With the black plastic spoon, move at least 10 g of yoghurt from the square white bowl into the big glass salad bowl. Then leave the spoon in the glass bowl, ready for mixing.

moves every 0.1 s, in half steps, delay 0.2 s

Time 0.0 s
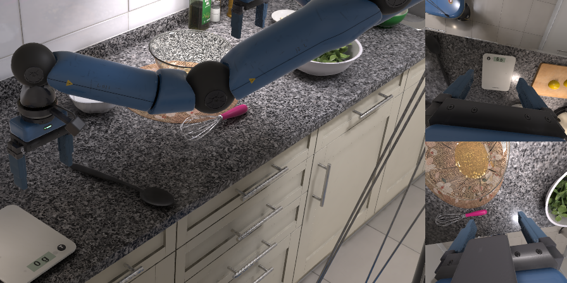C534 R535712705500600500566500575094e600678666 L432704519500600500434500425094e508661536

hold
R505500507501502502500 L501502504
R511500517503504503500 L506506511500498500495
R523500534506508506500 L511514524
R535498555510514511500 L518526538500496500488
R548498574514518514500 L524536555500494500500
R560500585516520515500 L531544568500494500493
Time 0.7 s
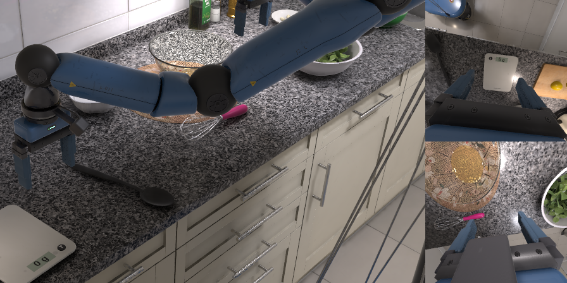C534 R538712711496600504569500572094e603680667 L433707523500600500435500424084e510664538

R568500588516522514500 L534550577500494500500
R571498585514522510500 L535554581500492500493
R568498576510520505500 L535554581500492500500
R563500562504518501500 L535554579500492500493
R549500546502514499500 L535556581502492499500
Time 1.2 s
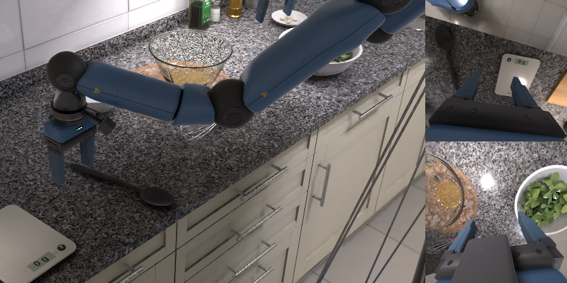C534 R556712734487597519582500557094e615686671 L442721543500600500441500419068e519677547

R532498529500510500500 L535556581502492499494
R518498515 L535556581500492500500
L535556581500492500493
L535556579500494500500
L533556575500494500497
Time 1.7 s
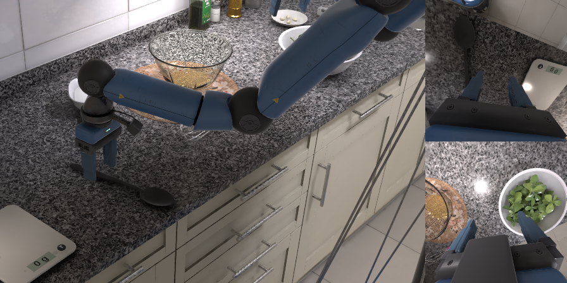C534 R566712744488597521587500549094e620686675 L452736566500600499447500415049e530686557

L529554568502494499500
L525552557502494499500
L520548544
L513540529
L508528516
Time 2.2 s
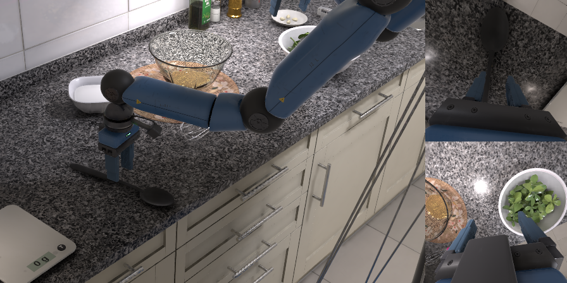C534 R566712743489597521587500549094e620686675 L460752585501600500452500412045e537690564

L505516509
L501508504
L501502502
hold
hold
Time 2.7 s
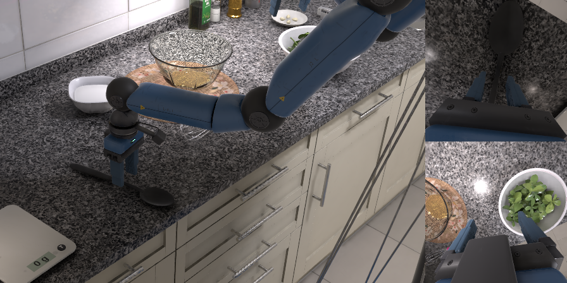C534 R566712743489597521587500549094e620686675 L462758588500600500452500412045e538690566

L499502498500500500491
L499514498
L499526498500500500483
L500524500
L498516501
L500508500
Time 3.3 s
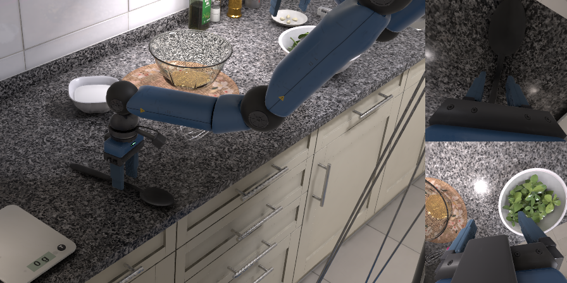C534 R566712743489597521587500549094e620686675 L462761588501600500452500412044e537690566

hold
hold
L500500500501500502472
L500500500
hold
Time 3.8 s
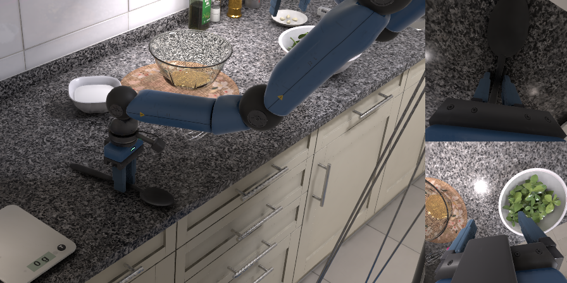C534 R566712743489597521587500549094e620686675 L461763588500600500452500412028e537689566

hold
hold
hold
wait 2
L501494502500494500500
L499488504500486500500
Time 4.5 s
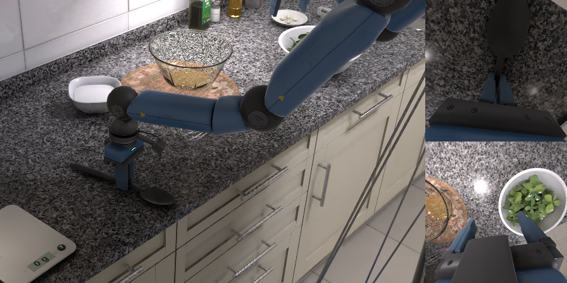C534 R566712743489597521587500549094e620686675 L461763588500600500452500412011e537690566

L499484509500470500500
L498484513500456500500
L498490518500444500500
L499496520500436500500
L499498520500434500500
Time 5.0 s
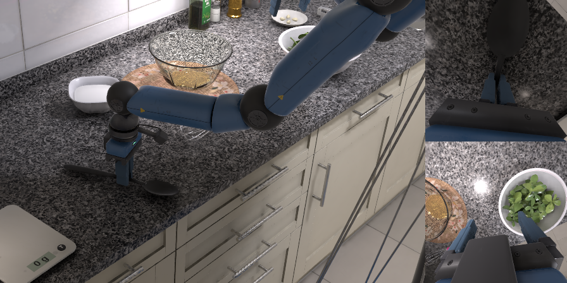C534 R566712743489597521587500549094e620686675 L461761590500600500473500404011e537689567

L499498520500432500500
L499498520500432500500
L499500520502432499500
L499500520502432499500
L497498520500432500500
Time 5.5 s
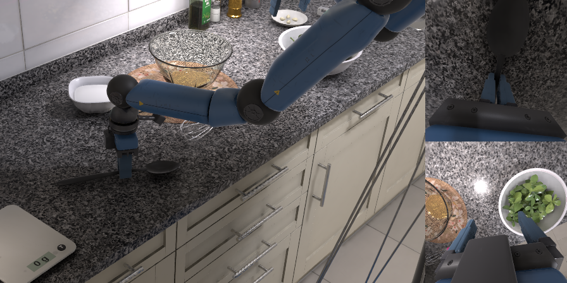C534 R566712743489597521587500549094e620686675 L461760596500600500535500406011e535688570

L497498522500432500500
L499498522500432500500
L499500520500432500500
L499500520500432500500
L499498520500432500500
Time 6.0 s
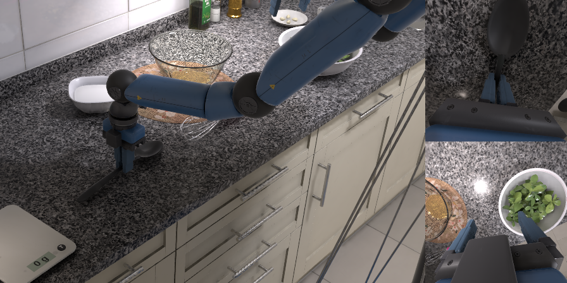C534 R566712743489597521587500549094e620686675 L460760602500600500585500448011e533685573

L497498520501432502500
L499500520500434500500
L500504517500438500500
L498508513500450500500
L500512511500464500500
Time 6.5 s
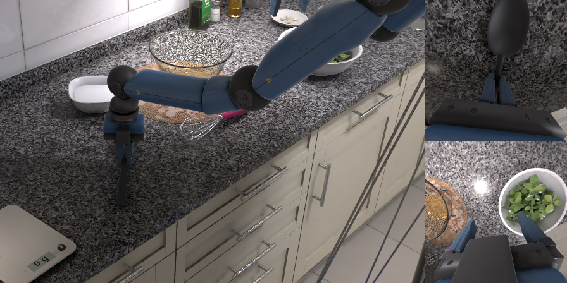C534 R566712743489597521587500549094e620686675 L459760607500600500599500511011e531683576

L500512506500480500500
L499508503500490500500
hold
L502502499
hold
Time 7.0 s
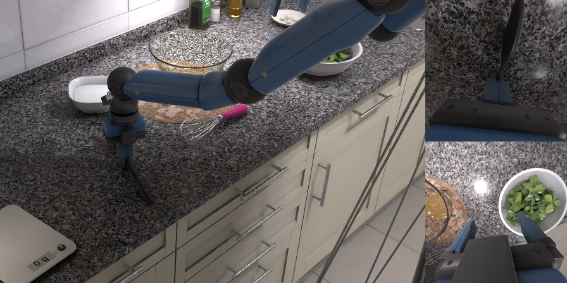C534 R566712743489597521587500549094e620686675 L459763610500600500592500540005e528680578

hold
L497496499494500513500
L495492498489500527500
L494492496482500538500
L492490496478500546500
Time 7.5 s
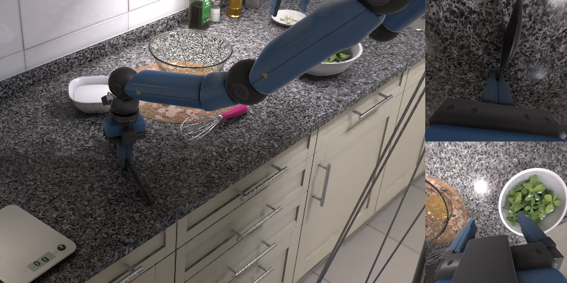C534 R566712743489597521587500549094e620686675 L459763610496600499591504541005e531682578

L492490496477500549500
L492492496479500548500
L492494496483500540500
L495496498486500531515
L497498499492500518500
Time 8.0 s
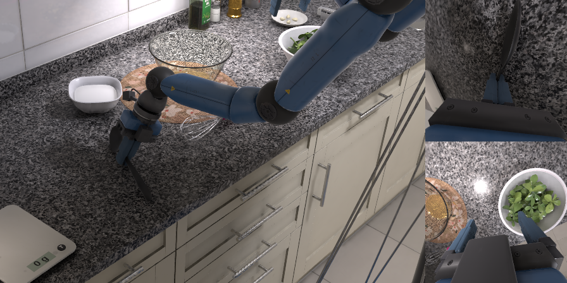C534 R566712743489597521587500549094e620686675 L457761609456588480580548536005e547693577

hold
hold
hold
hold
L502498499500500500503
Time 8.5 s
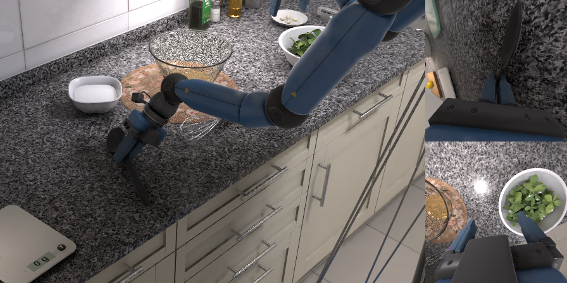C534 R566712743489597521587500549094e620686675 L456760609444579475572562532019e551694577

L504494501
L510488503500500500510
L517480505502500499500
L523474500507500495507
L523478487516500492500
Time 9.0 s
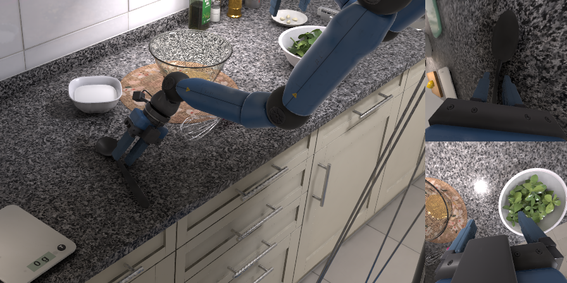C534 R566712743489597521587500549094e620686675 L457759609444579475572562532033e552695576

L522486473523500487506
L522492460530502483500
L519498453536504481504
L518500451537506480500
L521500452537508480500
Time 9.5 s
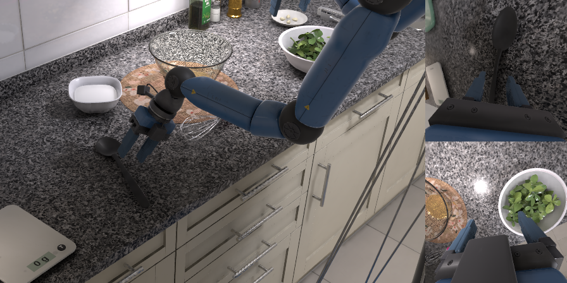C534 R566712744488597521587500549094e620686675 L463754604452587490578548541046e559699568

L522504454538510482500
L520506455538512482500
L519508457536512483500
L516510460531512485500
L513508472522510490500
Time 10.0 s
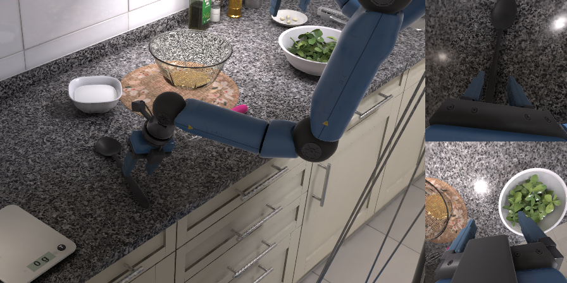C534 R566712743488597521587500549094e620686675 L469755591469591527587516546050e565701557

L508502482515506495500
L504500492
hold
hold
hold
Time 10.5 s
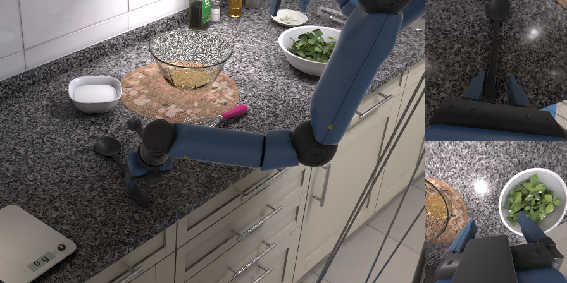C534 R565712743489597521587500549094e620686675 L472756584479586546591500541050e564701553

L494506496494494496496
L489514493490488495490
L492524495492490496500
L497530497495494498484
L497524499
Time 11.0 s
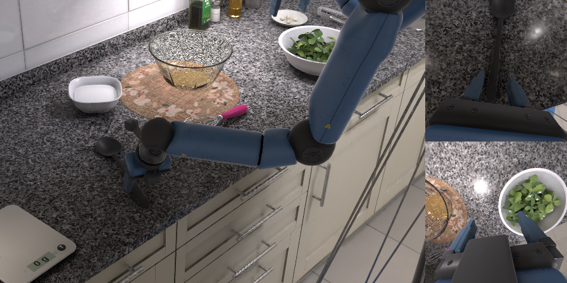C534 R566712743489597521587500549094e620686675 L470758583479589541589500545050e562701554

L499514498
hold
hold
L500500500500500500466
hold
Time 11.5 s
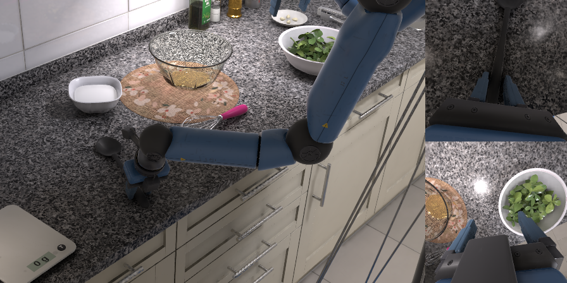C534 R566712743489597521587500549094e620686675 L470763583479590539588500547034e561701554

hold
hold
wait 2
L500492500
L499482503
L497466510497500499500
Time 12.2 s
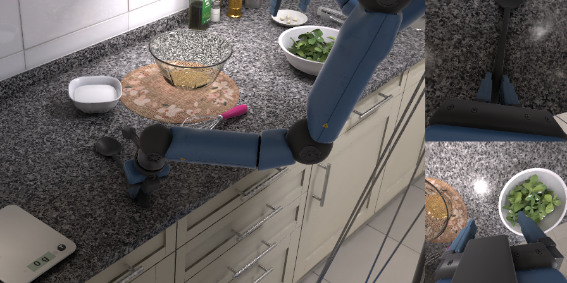C534 R566712743489597521587500549094e620686675 L470763583479590539588500547022e561701554

L495448521493500498500
L493434534490500497500
L489426546489500498500
L485424554487500498500
L484424561484500497500
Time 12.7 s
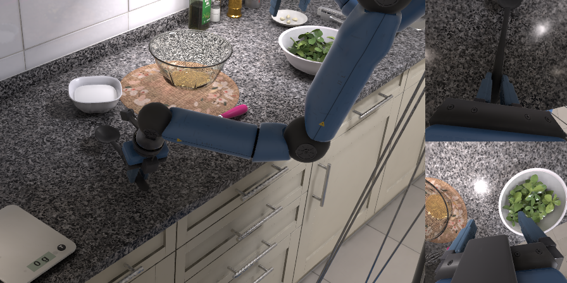C534 R566712743489597521587500549094e620686675 L469752587480592534588501547022e560700556

L483428566484500497500
L480434569484500497500
L480444573482500496500
L477452578480502497500
L477460583480502497500
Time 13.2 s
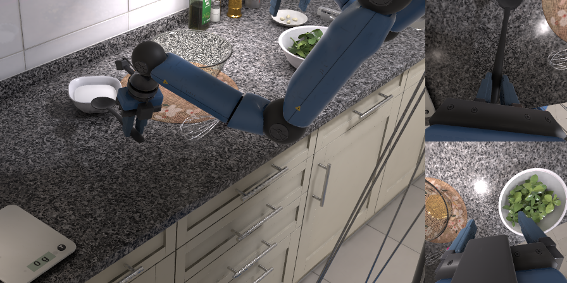C534 R566712743489597521587500549094e620686675 L464732604482596520588507547022e547695566

L477466583482502496500
L478470576484502497500
L481476564487502498500
L487482545491502499500
L494488525494500500500
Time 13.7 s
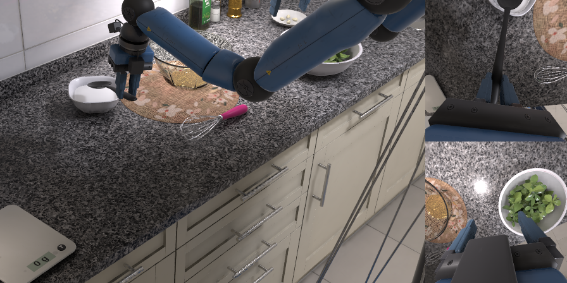C534 R566712744489597521587500549094e620686675 L458721627486599501589512544022e532680585

L497494510
L498498501500500500500
hold
hold
L500506500499500498500
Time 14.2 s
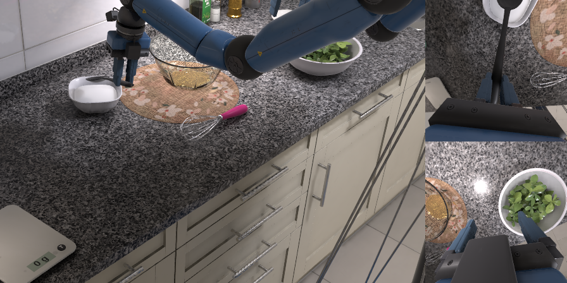C534 R566712743489597521587500549094e620686675 L455719634487599495589514543022e528674591

L499514503499500496500
L498522505496500495500
L496532508494498496500
L495538508494498494500
L495538508495500493500
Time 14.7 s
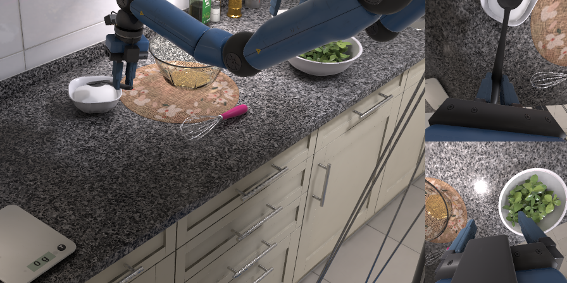C534 R566712743489597521587500549094e620686675 L455722634490599494590512542022e526671592

L496536508501500496500
L496532508504498501500
L496528508508500504500
L496524508513500506500
L498522505515500507500
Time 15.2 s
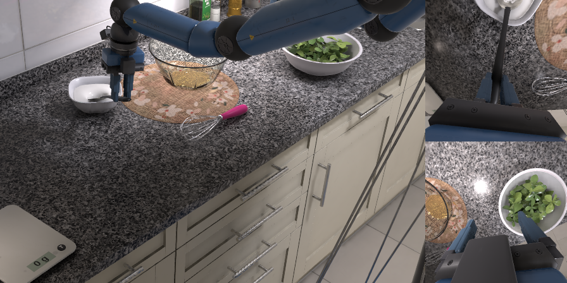C534 R565712744489597521587500549094e620686675 L454732636494599491590509543022e522665596

L498518501516500509500
L500518500516500509500
L500518500516500509500
L500516500516500509500
L502516499517500511500
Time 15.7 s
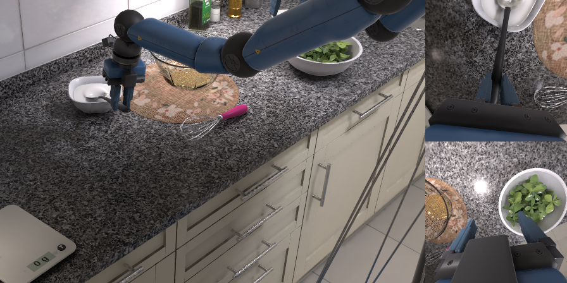C534 R566712743489597521587500549094e620686675 L453739638487599505589509544022e527673590

L502516499519500510500
L501516497518500508500
L501514497519500510500
L501512497519500510500
L501510497519500510500
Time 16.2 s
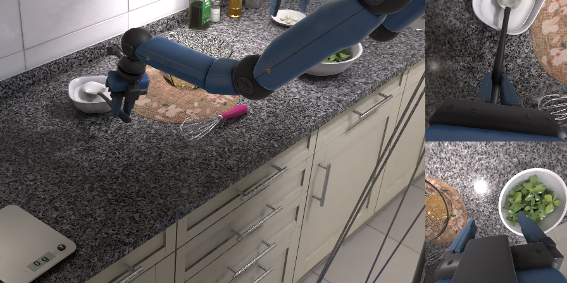C534 R566712743489597521587500549094e620686675 L453744637479596520588510546022e534682583

L501506497519500510500
L503502497519500510500
L504494494519500512500
L504486492519500510500
L504476492516500509500
